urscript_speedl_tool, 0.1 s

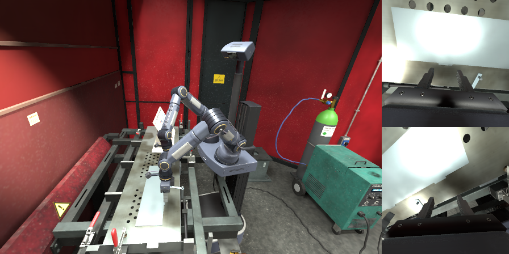R -95 703 931, 20 98 -8, 36 1 93, 56. L -101 722 697, 0 100 0, -8 0 100, 56. Base. Camera 836, 2 41 91, 100 -5 0

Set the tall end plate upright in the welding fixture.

speedl(in_tool([0.035, -0.019, 0.030, -0.10, 0.32, -0.62]), a=5) # right
rq_move(124) # right
speedl(in_tool([0.000, 0.000, 0.000, 0.00, 0.00, 0.00]), a=5) # left
rq_move(125) # left
set_base([0.000, 0.000, 0.00])
